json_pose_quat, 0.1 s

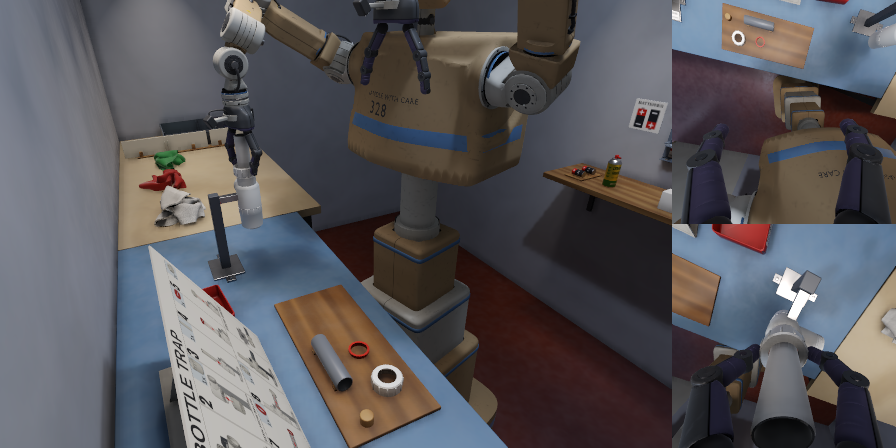R 401 -217 259, 0 0 -100, 13 -99 0, 49, tips 0 -33 146, 0 32 146. L 254 127 471, 0 0 -100, 0 -100 0, 126, tips 0 75 146, 0 -74 147. Base. Camera 839 672 592, -56 -69 -46, -77 64 -3
{"right": {"position": [0.401, -0.217, 0.259], "rotation": [0.000, 0.998, 0.067, -0.001], "gripper": 0.049, "thumb": [0.000, -0.033, 0.146], "index": [0.000, 0.032, 0.146]}, "left": {"position": [0.254, 0.127, 0.471], "rotation": [0.000, 1.000, 0.000, -0.001], "gripper": 0.126, "thumb": [0.000, 0.075, 0.146], "index": [0.000, -0.074, 0.147]}, "base": [0.000, 0.000, 0.000]}

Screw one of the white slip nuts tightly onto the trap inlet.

{"right": {"rotation": [0.000, 0.982, -0.189, -0.001], "gripper": 0.034, "thumb": [0.000, -0.013, 0.141], "index": [0.000, 0.002, 0.137]}}
